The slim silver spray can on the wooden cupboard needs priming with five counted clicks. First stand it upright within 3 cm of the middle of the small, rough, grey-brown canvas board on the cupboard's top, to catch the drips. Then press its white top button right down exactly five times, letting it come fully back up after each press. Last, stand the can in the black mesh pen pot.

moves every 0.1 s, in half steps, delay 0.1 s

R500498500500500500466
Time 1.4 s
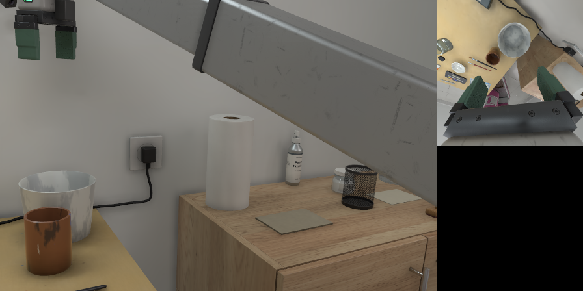C514 R425515453500600500528500596094e442473437

R512500507502502501500
R531504519503506504500
R555508537503508504500
R575512550503510504500
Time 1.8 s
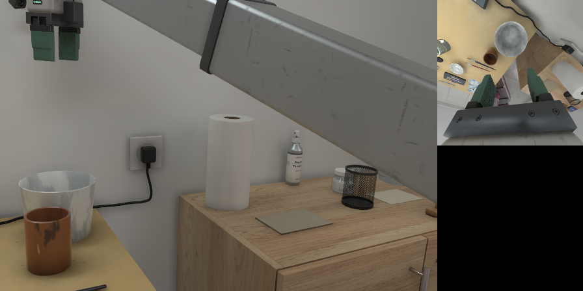C514 R429515456498600501530500595060e445474438

R589514559504512505500
R592516561506514506500
R594516562506514506500
R592516561505514507500
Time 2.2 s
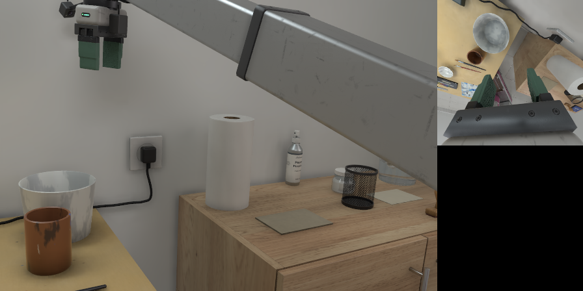C514 R448519469495600504539498592060e463477447

R592514561505516507500
R593514564508516507500
R593514564508516507500
R592514561507518508500
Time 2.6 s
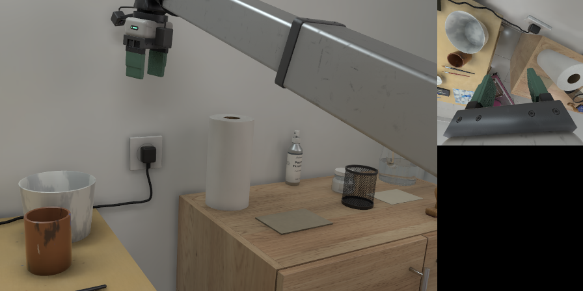C514 R467523482490599509549496587060e483481457

R592514561507518508500
R592514561507518508500
R591514563507518508500
R593514564507518508500
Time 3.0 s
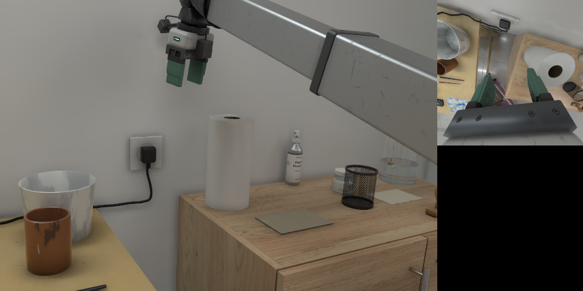C514 R487526495486598515560496580060e503485466

R594514562508518507500
R592514561508518507500
R592514561508518507500
R594514562505518507500
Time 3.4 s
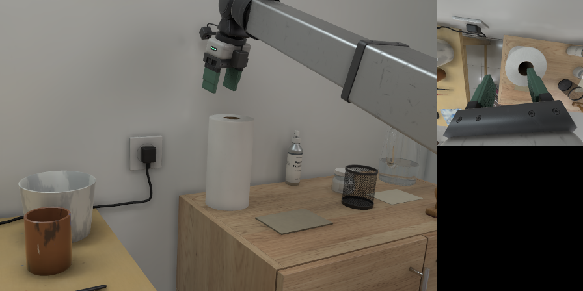C514 R507530509483596522570496571060e522489475

R592514561505518507500
R591516563507516508500
R591516563508516507500
R591518563506516506500
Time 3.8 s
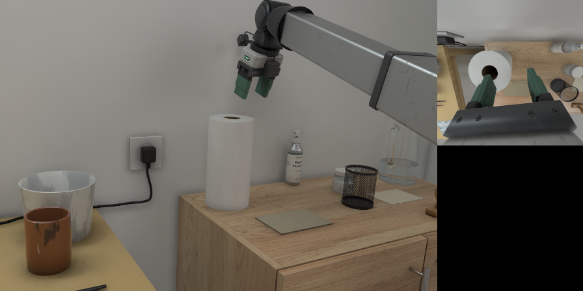C514 R526534522480594528578498562060e541493484

R588520564504514505500
R589524566504512505500
R586528564506512506500
R583532565504512505500
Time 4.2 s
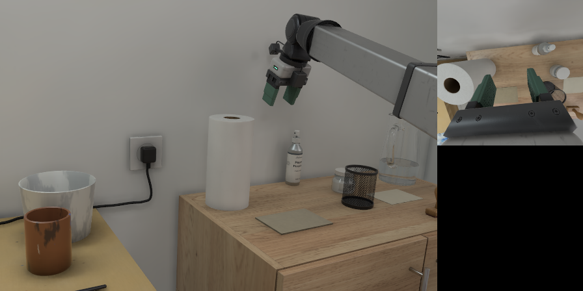C514 R545539536480592533584499554060e559499495

R577540564504508502500
R567548566504506502500
R547550552
R523544537
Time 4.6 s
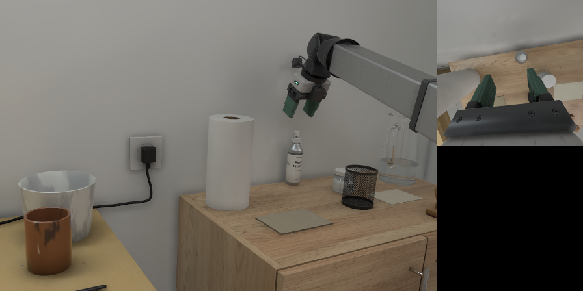C514 R561549550479591537587500549060e574507506

R506530519
hold
hold
hold
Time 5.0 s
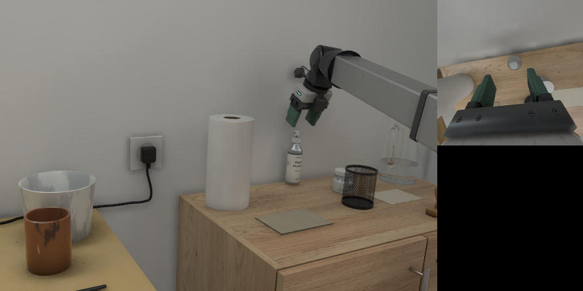C514 R563554554479591537587500549060e577514511

R498496499
hold
R496494498
R496492498
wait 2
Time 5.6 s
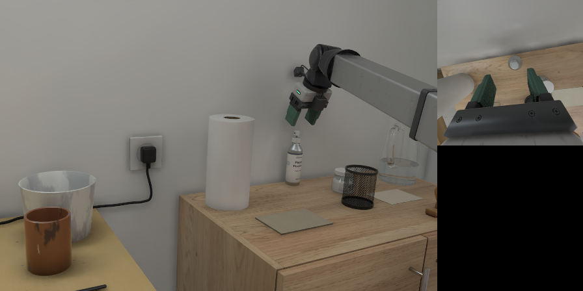C514 R562554554479591537587500549060e577513511

hold
R503518506500500500486
R508540515
R503558524
R493560526
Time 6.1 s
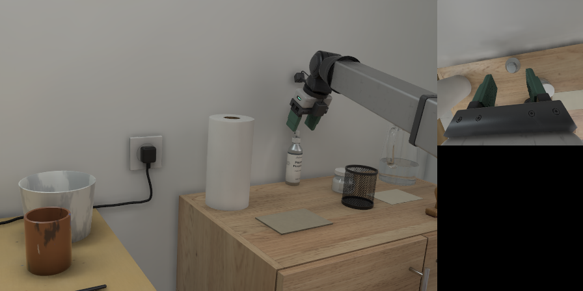C514 R563559556479591537587500549046e578517513

R489550521
R492530511
R495514504
hold
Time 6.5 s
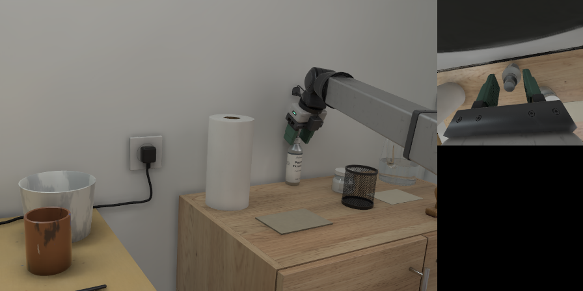C514 R562569560479591537587500549046e576527517

hold
R499496497500500500460
R499496497500500500460
R498496499500500500465
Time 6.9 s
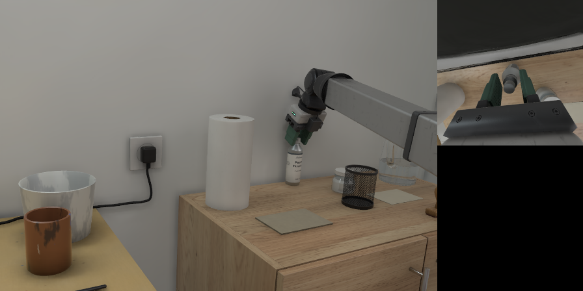C514 R562569560479591537587500549023e576528518

hold
hold
hold
R498476492
R497456480
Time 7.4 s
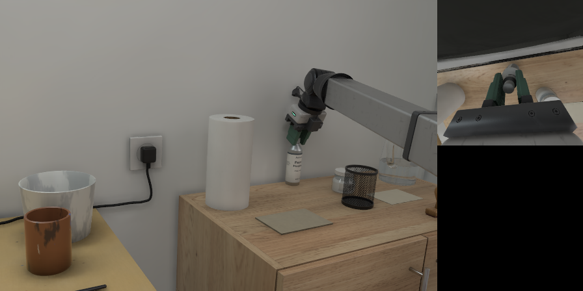C514 R562569560479591537587500549023e576528518

R493450451
R486460420
R483470397
R483480389
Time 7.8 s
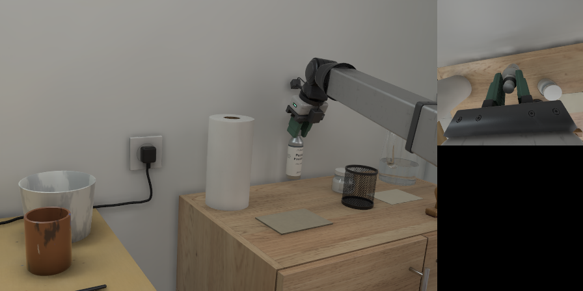C514 R560562551479591537587500549023e575520509

R483490389
R481494388
R481494388
R481494388
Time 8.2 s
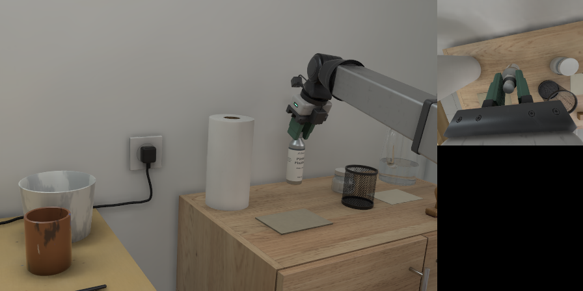C514 R556560528479591537587500549023e572519486

R480496389
R480500389
R483504393
R484508398
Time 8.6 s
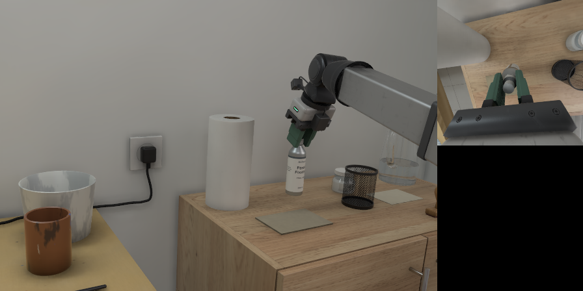C514 R553560505479591537587500549023e569519463

R487512423
R492516448
R495510475
hold
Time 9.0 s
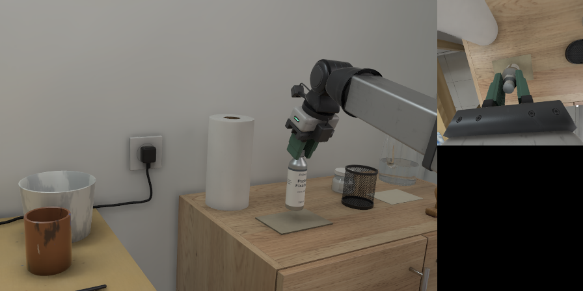C514 R550563489479591537587500549023e568522447

hold
R500508500
R500520500
R500524500
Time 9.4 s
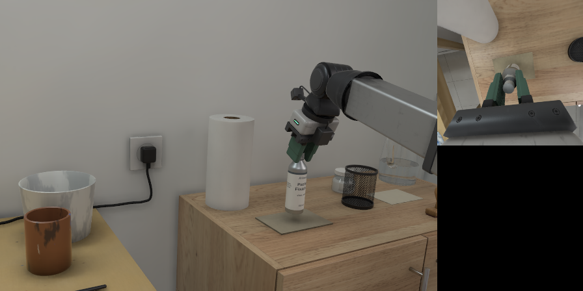C514 R550564488479591537587500549023e568524446

R501520498
R501510498
hold
hold
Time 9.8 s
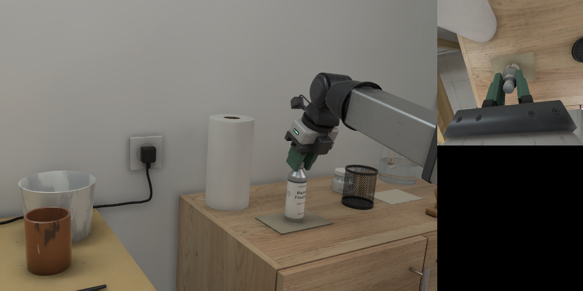C514 R550568488479591537587500549023e568528446

R498500499500500500521
hold
hold
hold
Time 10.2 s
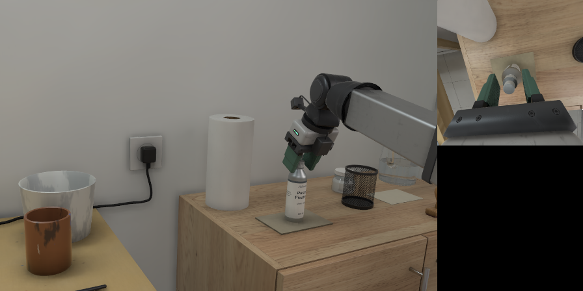C514 R550569488479591537587500549044e568528446

R498492499495500497500
R498484499487500491500
R497476501480500487500
R496470503474500486500
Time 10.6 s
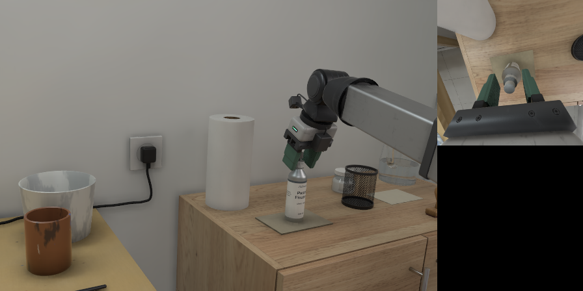C514 R550567488483593531587500549044e567526448

R496464503470500484500
R497462501468500483500
R498468499470500484500
R500474500475500484500
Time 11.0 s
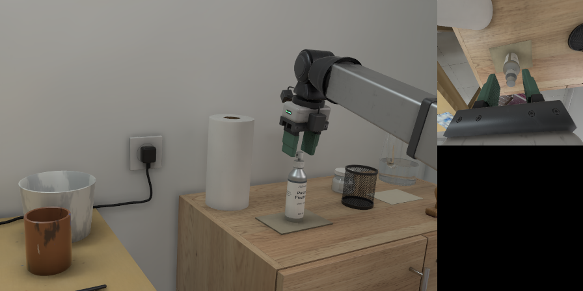C514 R550561489494599511587500549044e561517459

R498482499482500488500
R498490499
hold
hold
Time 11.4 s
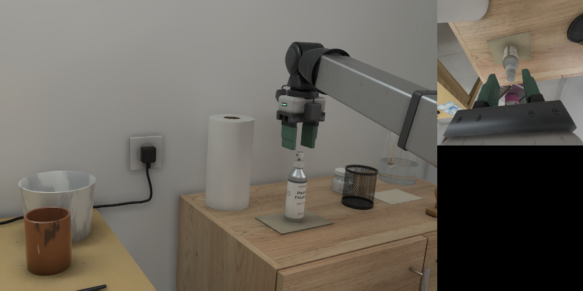C514 R550558489500600500587500549044e557514466

R499496497500500500460
R498496499500500500460
R498496499500500500460
hold
R499498497500500500485
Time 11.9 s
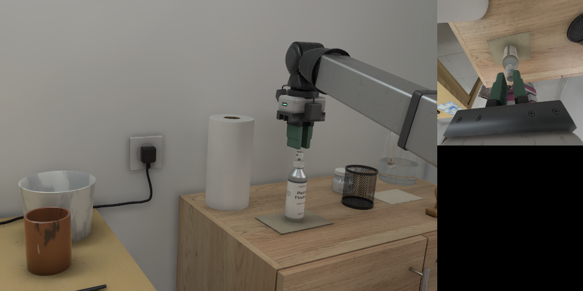C514 R550558489500600500587500549000e557514466

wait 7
R499498497
hold
hold
hold
R499514497
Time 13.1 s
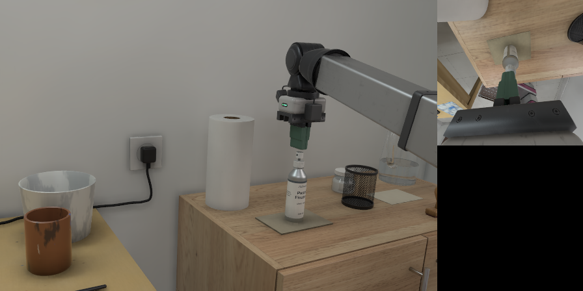C514 R550558489500600500587500549000e558514466

R501528498
R500528500
R498520499
R498518499
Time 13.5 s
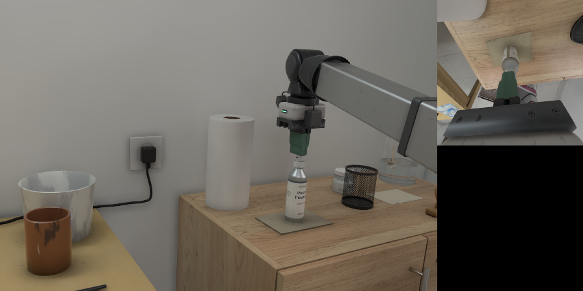C514 R550562489500600500587500549000e558517466

hold
hold
R500520500
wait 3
R500506500
R500490500
R498482499502500501500
R498484499
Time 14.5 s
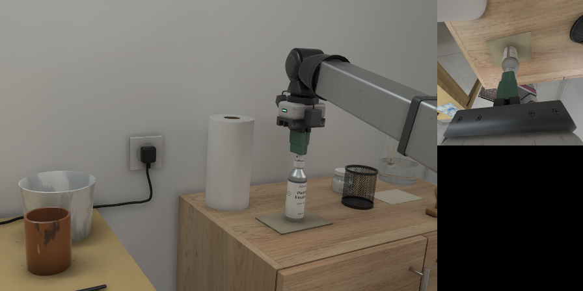C514 R550561489500600499587500549000e558516466

R499504497
R499522497
R498528499
R498522499
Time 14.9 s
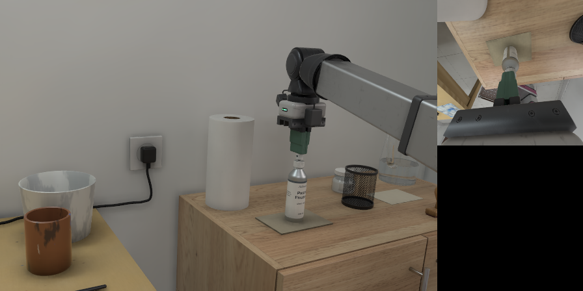C514 R550561489500600500587500549000e558517465

R498520499
R498518499
R500506500
R500490500
R498480499
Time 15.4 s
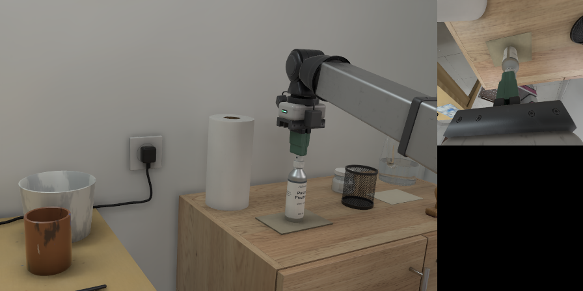C514 R550561489500600500587500549000e558517466

R498484499
R499504497
R499522497
R498526499
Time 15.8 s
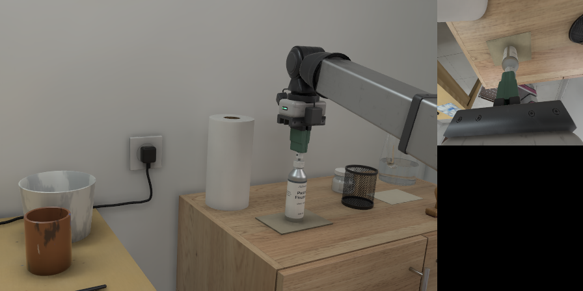C514 R550561489500600500587500549000e558516465

R498522499
R498520499
R498518499
R498506499
R498490499
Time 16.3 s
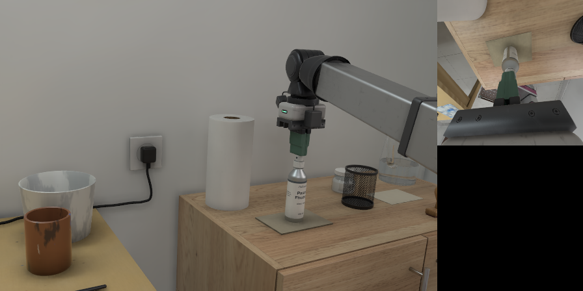C514 R550562489500600500587500549000e558518466

R498480499
R498484499
R498504499
R498522499
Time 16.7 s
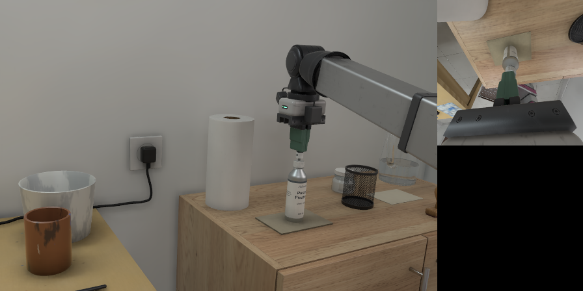C514 R550560489500600500587500549000e558515465

R501526498
R501522498
R498520499
R498518499
R498506499
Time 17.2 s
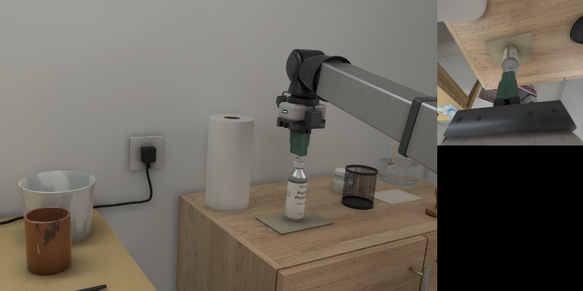C514 R550562489500600500587500549000e558518465

R500490500
R498480499
R498484499
R498504499
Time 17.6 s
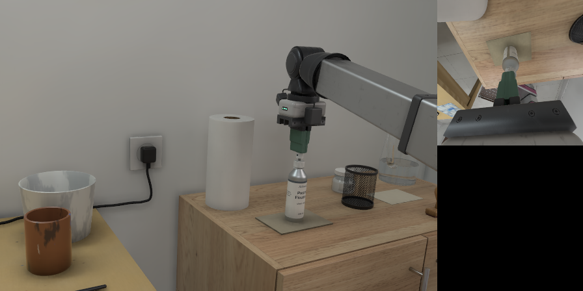C514 R550560489500600500587500549000e558516466

R501522498
R499526497
R498522499
R498520499
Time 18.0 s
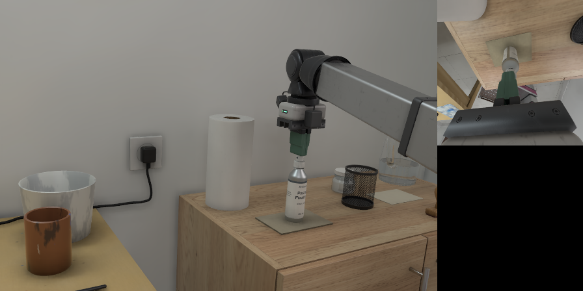C514 R550562489500600500587500549000e558517465

R500518500
R500506500
R498490499
R498480499
R499480497500500500540
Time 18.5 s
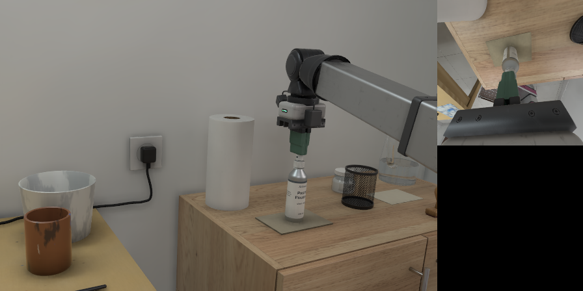C514 R550561489500600500587500549000e558516466

R502484492500500500540
R504488488500500500540
R503492490500500500513
hold
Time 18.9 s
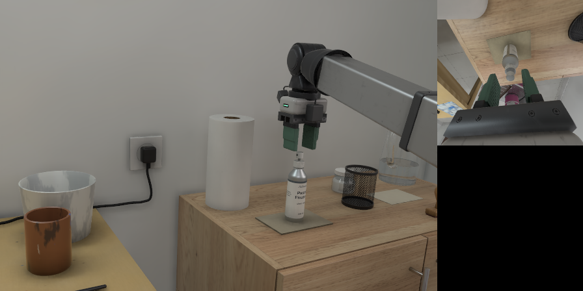C514 R551558488500600500587500549042e558514465

hold
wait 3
R498512499
R498528499
R498538499
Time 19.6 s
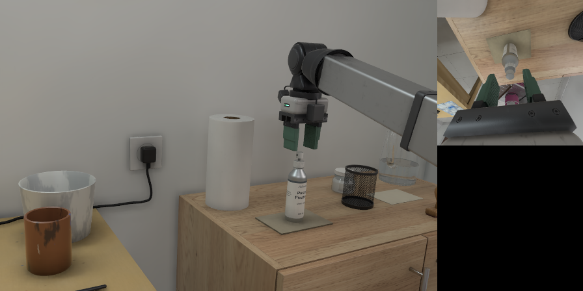C514 R551559487500600500587500549046e559515464

R500536500
R500530500
R499520497
hold
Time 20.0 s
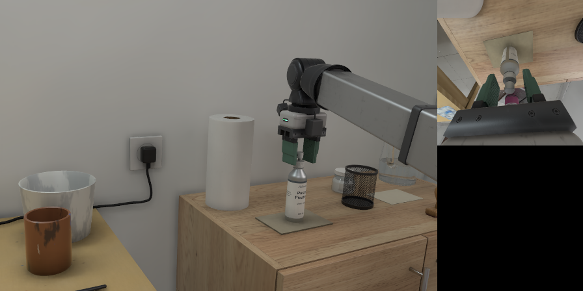C514 R551567488500600500587500549046e559522464

R498500499
R498498499501500498460
R498498499501500498460
R499496497500500500460
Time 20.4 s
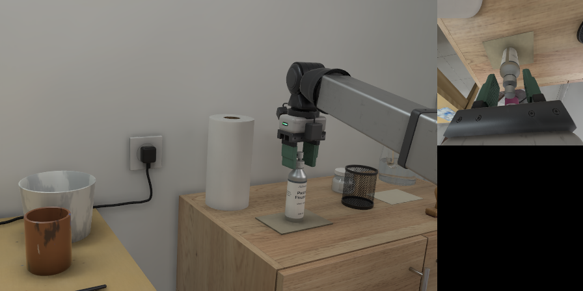C514 R551569488500600500587500549046e558523464

R501496498500500500461
hold
hold
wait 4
R498472499
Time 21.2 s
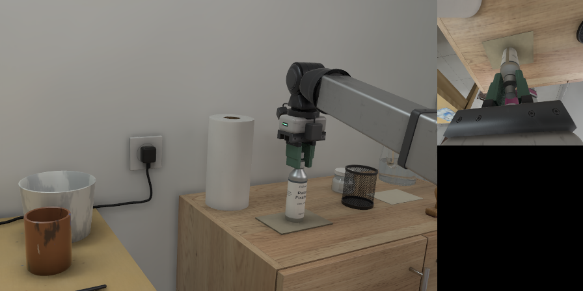C514 R551569488500600500587500549023e558523464

R498446499
R502416501
R511398506
R528394520
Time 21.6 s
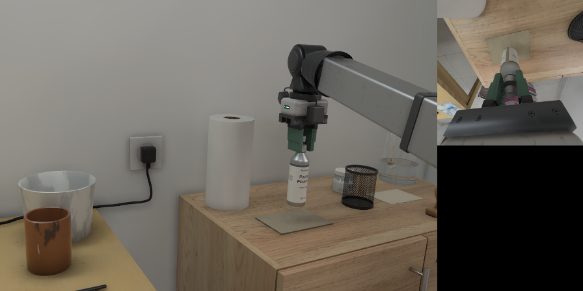C514 R551557488500600500587500549023e559515464

R545404531
R562424545
R577446555
R586468560
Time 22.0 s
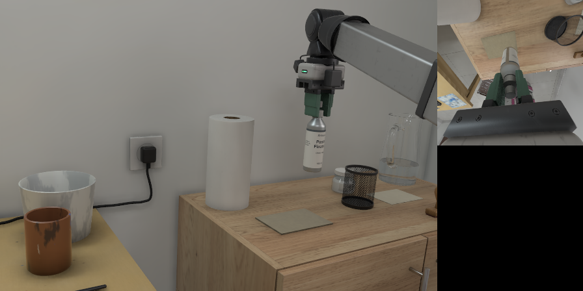C514 R562539496500600500587500549023e566498471

R589484562
R590494565
R590496565
R589500562
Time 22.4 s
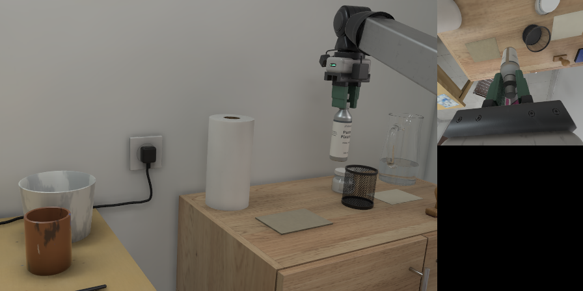C514 R581537509500600500587500549023e583494484

R581502557
R562508545
R543510530
R518508512
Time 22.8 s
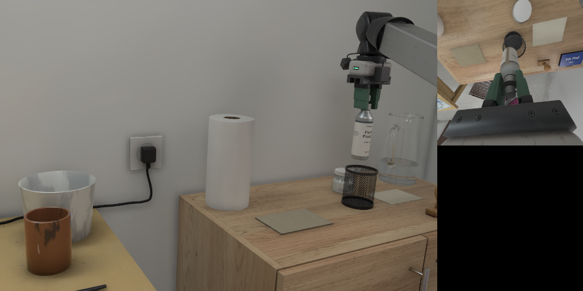C514 R597538520500600500587500549023e598495496

R505500503
hold
hold
R498516499
